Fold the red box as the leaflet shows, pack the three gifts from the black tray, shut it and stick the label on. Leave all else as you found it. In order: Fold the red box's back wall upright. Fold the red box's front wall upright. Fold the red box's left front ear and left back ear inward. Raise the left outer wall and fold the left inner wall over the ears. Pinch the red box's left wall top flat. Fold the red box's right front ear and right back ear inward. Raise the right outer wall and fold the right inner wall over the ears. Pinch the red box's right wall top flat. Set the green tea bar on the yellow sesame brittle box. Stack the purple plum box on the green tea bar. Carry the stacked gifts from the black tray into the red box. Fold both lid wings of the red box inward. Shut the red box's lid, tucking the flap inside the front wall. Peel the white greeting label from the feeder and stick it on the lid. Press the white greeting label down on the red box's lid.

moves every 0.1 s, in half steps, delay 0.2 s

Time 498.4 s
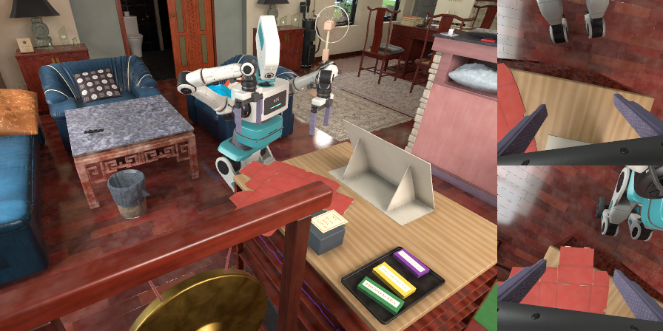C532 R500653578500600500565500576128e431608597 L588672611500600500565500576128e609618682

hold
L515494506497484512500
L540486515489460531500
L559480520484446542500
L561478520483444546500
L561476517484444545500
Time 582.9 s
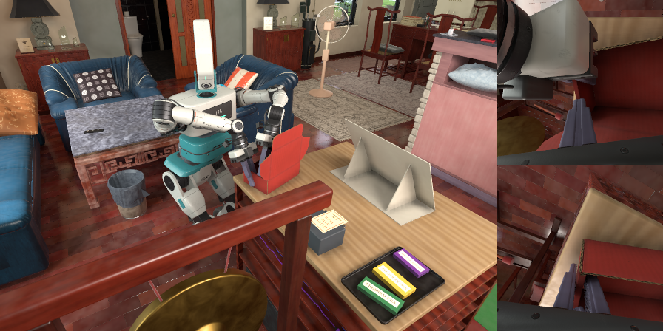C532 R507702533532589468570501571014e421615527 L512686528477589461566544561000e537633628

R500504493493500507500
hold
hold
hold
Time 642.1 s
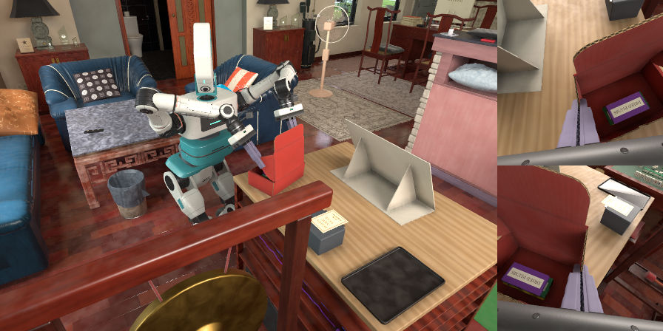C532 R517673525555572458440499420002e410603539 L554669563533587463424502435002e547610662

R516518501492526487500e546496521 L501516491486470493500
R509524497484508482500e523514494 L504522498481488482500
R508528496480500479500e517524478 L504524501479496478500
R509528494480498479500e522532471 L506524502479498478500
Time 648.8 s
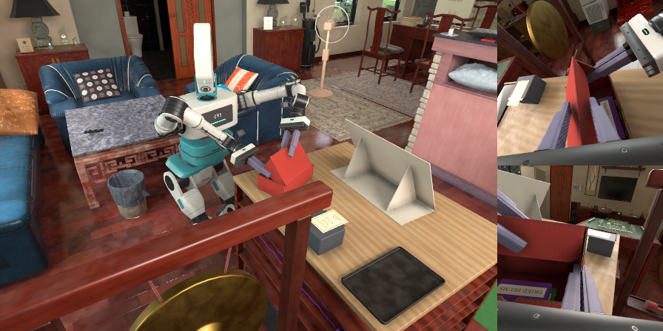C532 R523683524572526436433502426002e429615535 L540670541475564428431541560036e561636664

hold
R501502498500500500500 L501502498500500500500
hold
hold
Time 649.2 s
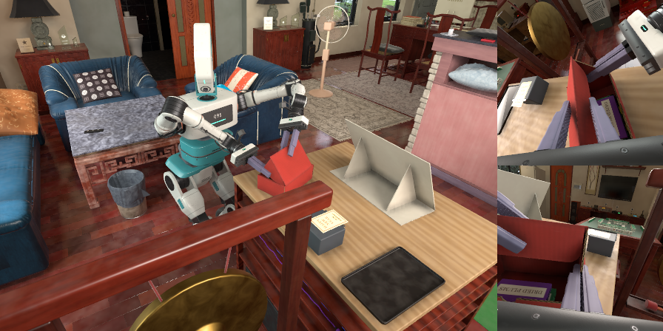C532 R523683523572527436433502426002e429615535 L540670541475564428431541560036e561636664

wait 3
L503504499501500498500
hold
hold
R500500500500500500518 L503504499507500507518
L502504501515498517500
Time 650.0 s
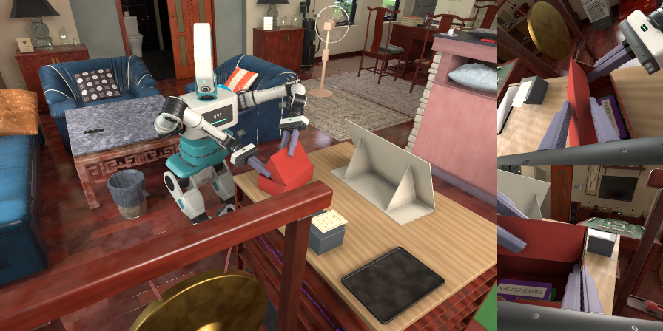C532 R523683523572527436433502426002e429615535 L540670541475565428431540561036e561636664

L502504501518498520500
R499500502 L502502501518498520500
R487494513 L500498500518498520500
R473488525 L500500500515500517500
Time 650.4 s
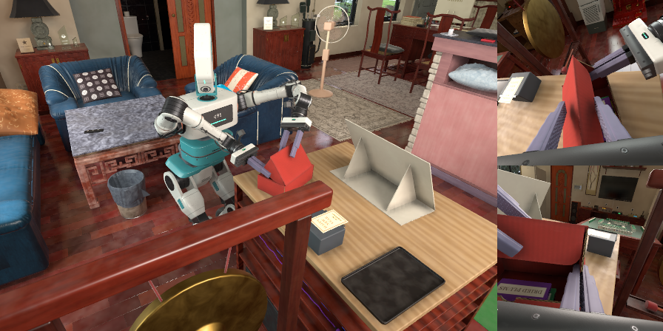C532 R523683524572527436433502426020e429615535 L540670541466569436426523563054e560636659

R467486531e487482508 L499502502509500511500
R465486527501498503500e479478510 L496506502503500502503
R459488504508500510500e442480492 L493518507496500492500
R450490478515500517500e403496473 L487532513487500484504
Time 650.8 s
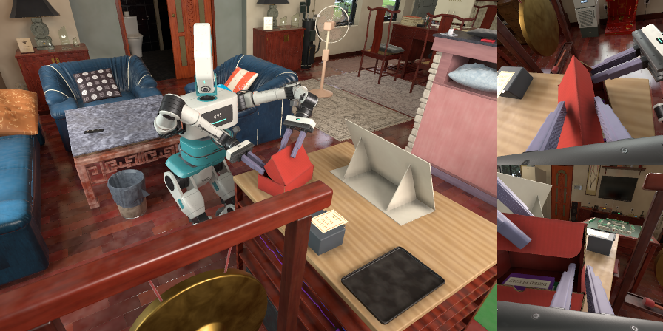C532 R515680530572529437434501425020e425611536 L540670542461570440425514564054e559637655

R445490470519500522500e382514464 L483540515483500479500
R451490469519500522510e390524469 L483538515482500476497
R474492460519500522500e423520482 L487532513488500485500
R499494451520500523500e457518488 L489526509496500495495
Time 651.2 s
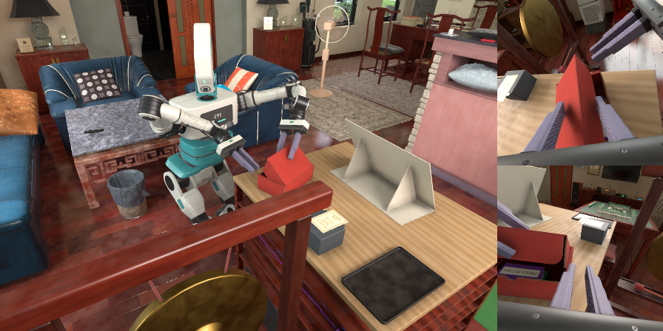C532 R504677523565548442433501426020e402613530 L536676544473566430428535561059e562637665

R509494448520500523500e482510495 L490522508
R509494448520500523500 L490520508507502504510
R508492450520500523500 L487516513516502516509
R507492451519500522500 L482514516522500525500
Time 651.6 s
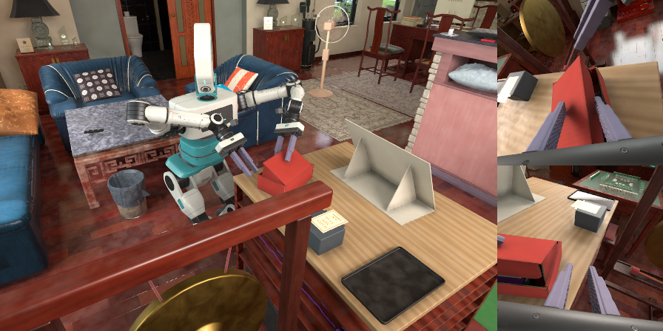C532 R505676513557565450433501426030e396615528 L535679545473566430429535561056e562638667

R505492450519500522500 L481516514525500527500
R503492453518498524500 L482518512524500526500
R486490471505490525500 L489516509516500518500
R467484492491480523500 L493514507508502510500
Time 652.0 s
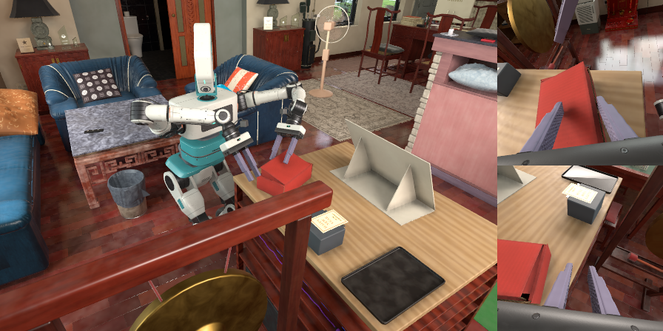C532 R506674502544581461433500425030e402616528 L532682548460570441424511564064e562640663

R458478498484476523500 L495510504504502505500
R458480498484476523500 L496512502505500503500
R461482497486478524500 L496514502505500503500
R459482496486478524500 L498512503504500505500
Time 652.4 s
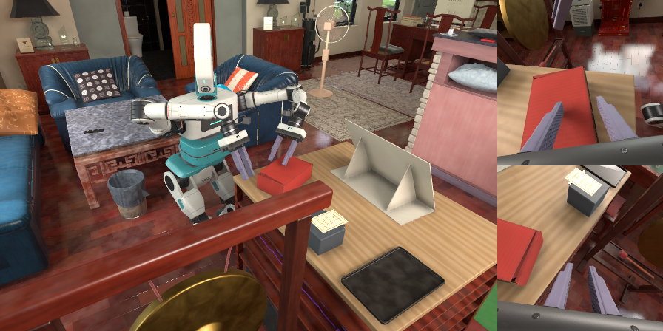C532 R498670501535585460449482416030e399614529 L531684549456571444424505565064e562641662

R459480496486478524500 L496512502504500505500
R458480498486478524500 L496514502505500503500
R460480499486476524500
R459480496487476523500
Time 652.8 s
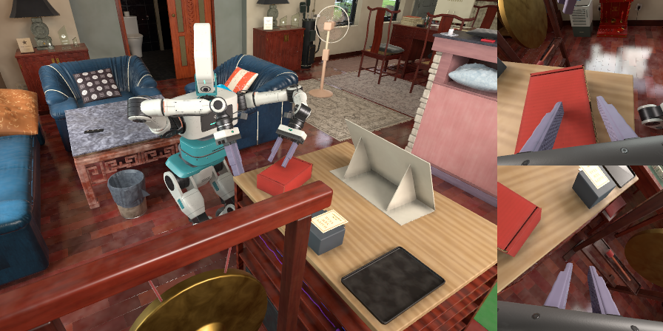C532 R489665500527586456469465412030e396612530 L531685549455570445424501565065e562643661

R459480496487478523500e482488512
R459480496486478524500 L497504505502500501460
R459480496486478524500 L497496508503502499460e497488501
R459480496486478524500 L499486509503502499460
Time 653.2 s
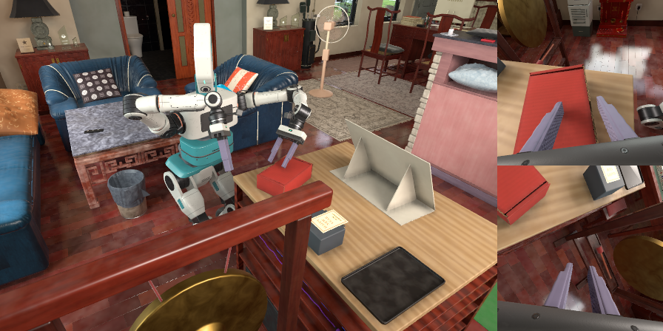C532 R480661499520585451493452413030e391610532 L531685549455570445424501565065e562643661

R459480496486478524500e482502502 L500476507503500499460
R463480497487478523500e483512493 L501472513504500498460
R478488497493488514500 L504466529506502495500
L510460553508502491500
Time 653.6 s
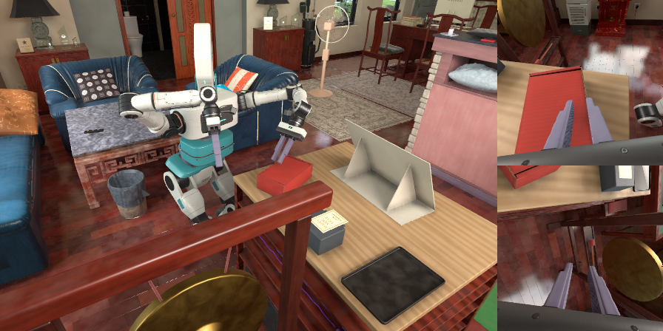C532 R471656499514582445517443419030e387611532 L531681552455572447424500565021e562639662

R502500501500500500500 L518458577513504487500
L519460593517506485500
L521462601520506482500
R500500500 L520462606520506482500e487466551
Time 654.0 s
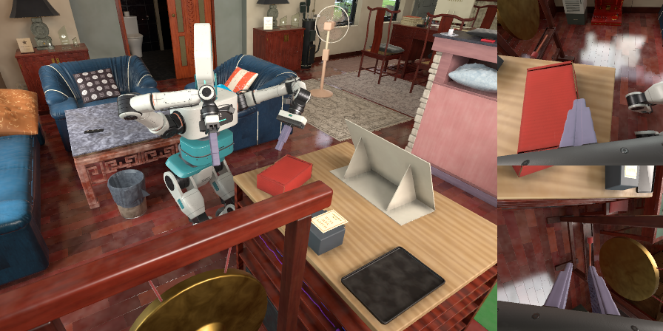C532 R470656498513582445519443420030e387611532 L534672568461581456426501567000e561633671

L520460606520506482500
L522460607521506483500
L523462605521506483500
L520464598518506484500
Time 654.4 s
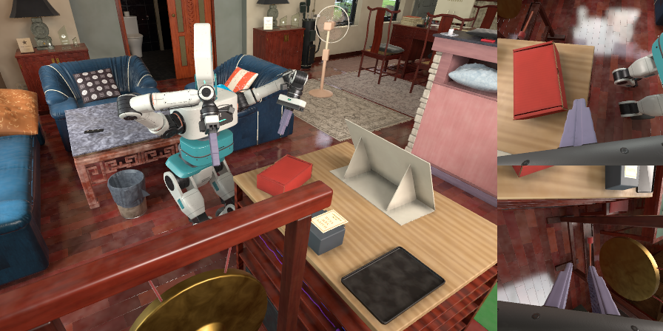C532 R470656498513582445519443420030e387611532 L538663591471591469429501570000e558627683

L512478561512504489500
L504492519
hold
hold
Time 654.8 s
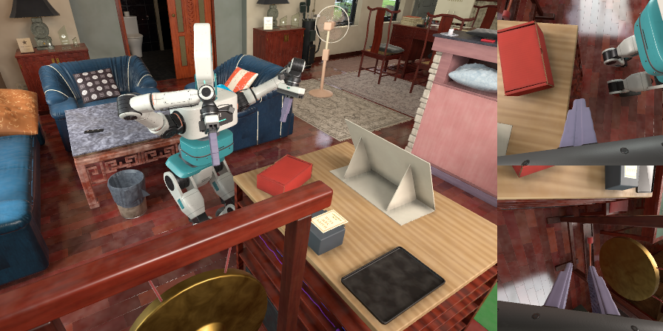C532 R470656498513582445519443420030e387611532 L541658605478595478431501572000e556625688

hold
B501500506
B504500516
B507500527
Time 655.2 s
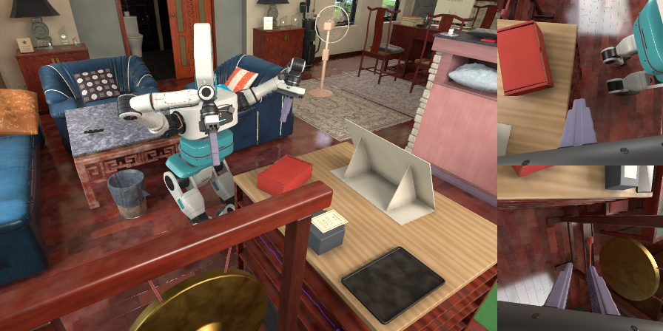C532 R472656499514582445520443420030e388611532 L542658606478595478430500571000e556625688

R503500499 L502502501 B509500538
R502500501 B511501548
R503500502 L501500503 B513501556
B515501563
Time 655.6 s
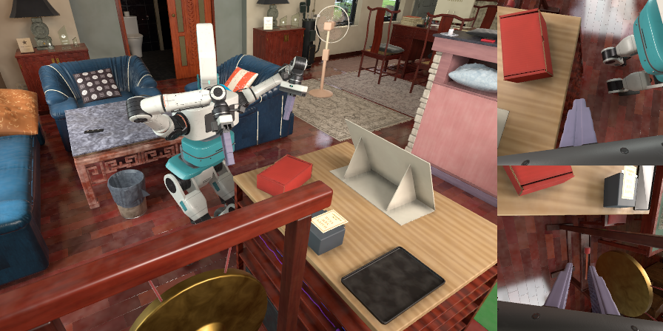C532 R490656501520582447528443423030e403611525 L548658615481595476423500563000e553625699

B516501568
B517501572
B517501575
L502500501 B517501577
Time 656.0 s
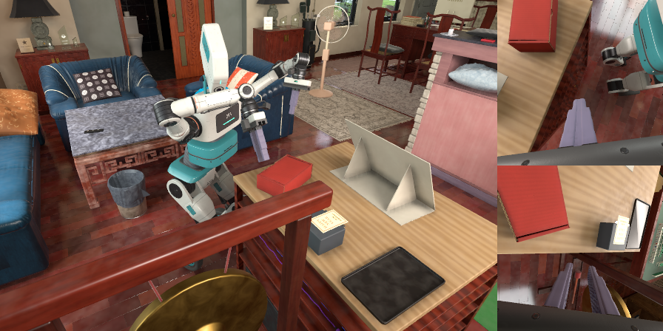C532 R524656511530582452544443430030e434611516 L557658634486595472411500546000e544625718

B517501576
B517501573
B516501568
B515501563
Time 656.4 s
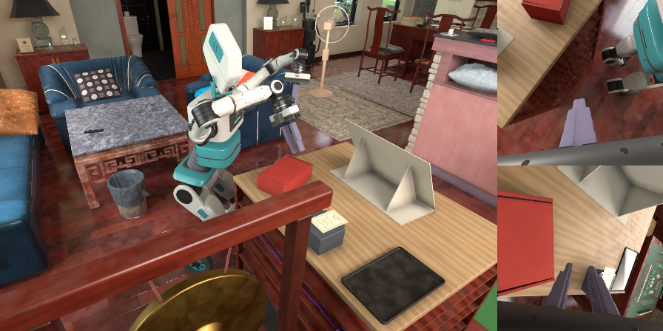C532 R558656530540582460559443443030e470611514 L561658658493595470403500524000e529625736

L498500499 B513501556
B511501547
B509500538
R498500499 B507500528
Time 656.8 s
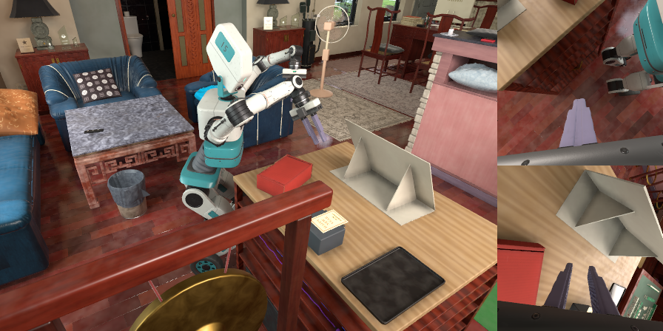C532 R582656552547582469569443455030e497611519 L561658678499595469400500505000e516625748

B504500516
R498500496 L501500498 B501500506
hold
hold
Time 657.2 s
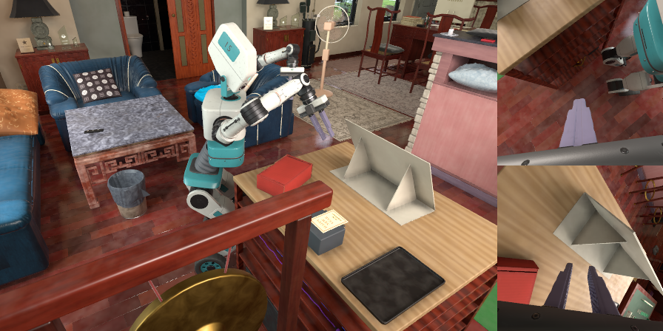C532 R587656557549582471571443458030e505611521 L560658682500595469400500500000e511625750

L500500500
hold
hold
R499508444497530491500 L500500500
R500514389495560482500
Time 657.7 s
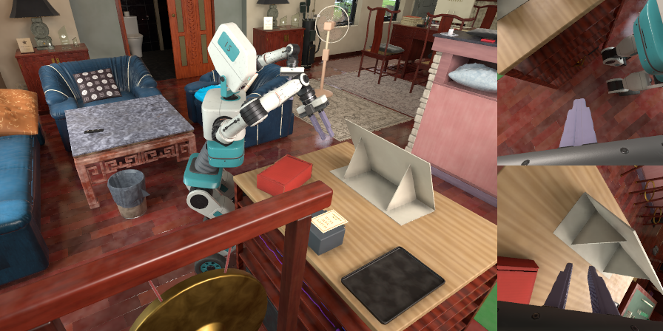C532 R587656556549582471571443458030e505612520 L560658681500595469400500501000e511625750

R498516371495568479500
R496516371493570478500e497508491
R494516373493570478500e504506498
R493516375493570478500e511510498
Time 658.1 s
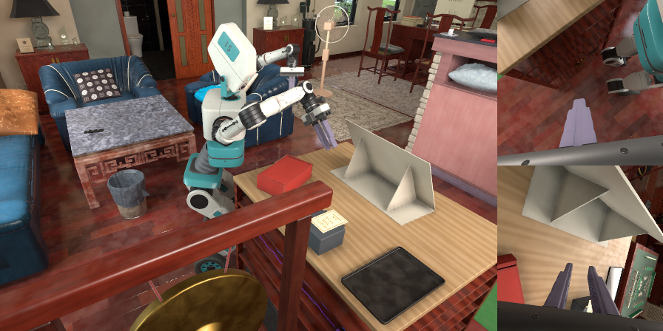C532 R586660526538573443528432432030e503614517 L560658682500595469400500501000e511625750

R493518375493570478500e519514501
R492518376493570478500e527516504
R491516378493570478500e534526504
R490516382493568478500e542536502
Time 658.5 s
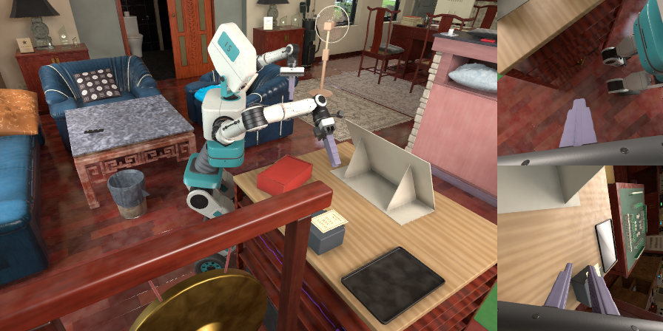C532 R585663502516566427485428432030e507617517 L560658682500595469400500501000e511625750

R491520395494564481500
R496522410492558483500
R497528433495544487500e543540512
R499540456497528491500e530542501
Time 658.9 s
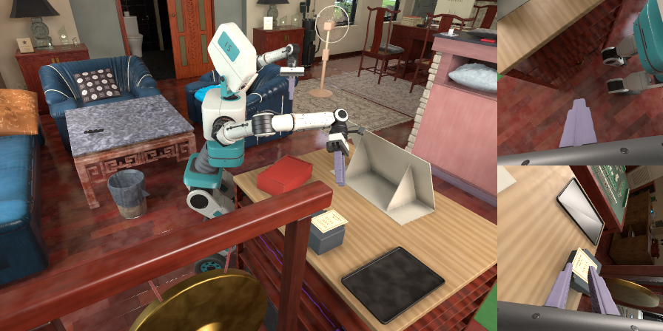C532 R583667478487562423445431453030e517624520 L560658681500595469400500501000e511625750

R499554473497514493500
R501558488
R499538497
R500512500
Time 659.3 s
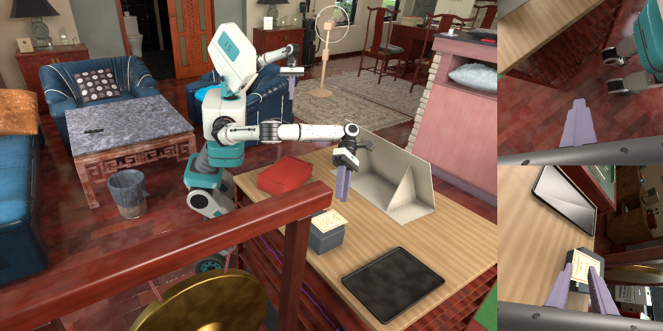C532 R583679472480562424436433463030e521632519 L560658682500595469400500501000e511625750

R500500500
hold
R499502497502500501494
R498508489501502503500
R496516481501504506500
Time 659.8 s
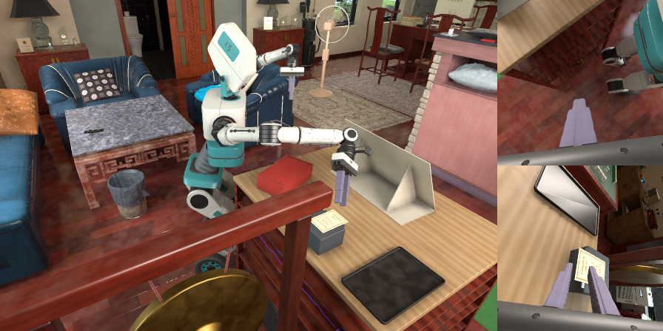C532 R582680471480562424436433462030e521633518 L560658682500595469400500501000e511625750

R496520478500506507500
R496520478500506507500e514526505
R495520475501504506500
R494520477501504506500
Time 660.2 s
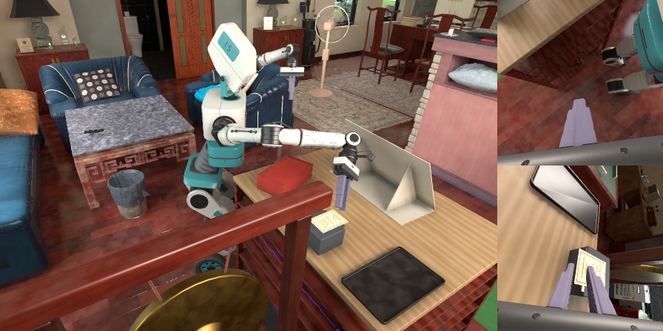C532 R582683467475561425438431464024e524637520 L560658682500595469400500501000e511625750

R497510486
R501502496499500502476
R500500500
hold
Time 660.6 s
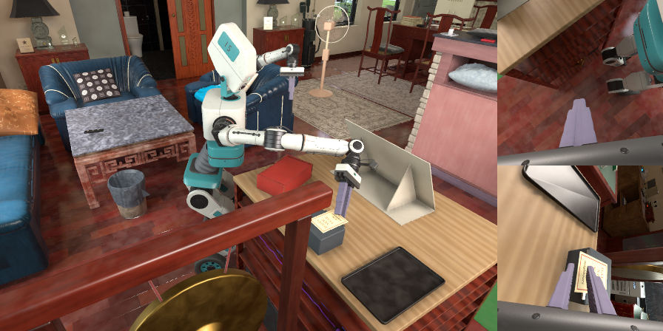C532 R581687463471561426439429465024e526639520 L560658682500595469400500501000e511625750

hold
hold
hold
R500516500
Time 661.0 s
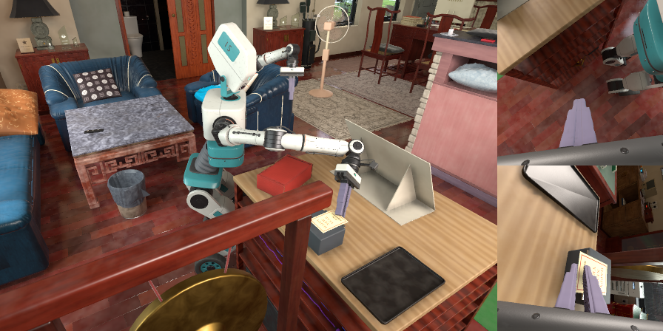C532 R581685464471560425439428466007e526639521 L560658682500595469400500501000e511625750

R502506501
R505496503
R509488504
R516482508
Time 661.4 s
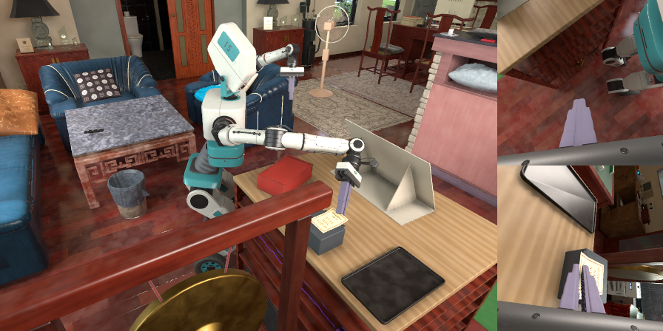C532 R581683463470559425440427467003e527639521 L560658682500595469400500501000e511625750

R524472514
R520458513
R515450510
R516446508
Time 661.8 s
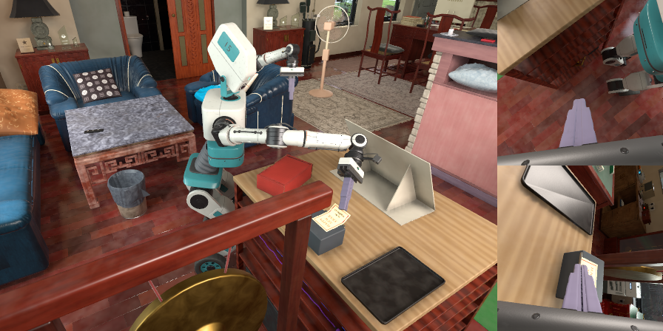C532 R584678465470560426440428466000e530637525 L560658682500595469400500500000e511625750

R518442510
R518442512
R512464518500490500500
R506488526499482502500
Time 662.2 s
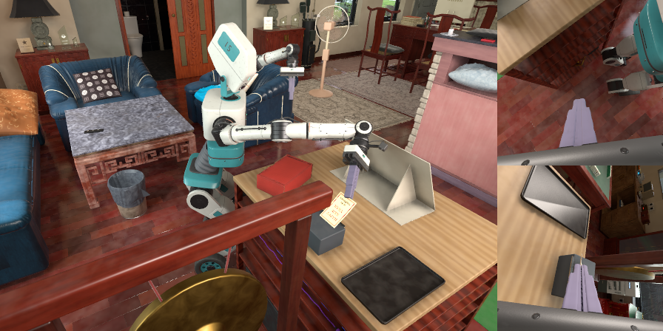C532 R587665467471561426439429465000e536635535 L560658682500595469400500501000e511625750

R498498528499480502500
R498500532498478503500
R499498533498478503500
R500498532501480503500
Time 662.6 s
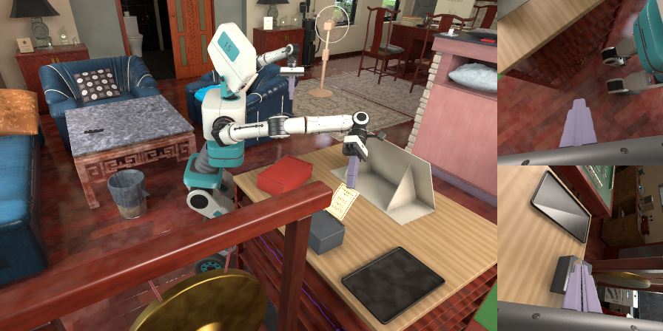C532 R589662473480560422445428458000e526628526 L560658681500595469400500501000e511625750

R501498534501478503500
R501498556501464506500
R499498579500448507500
R499496598499438509500
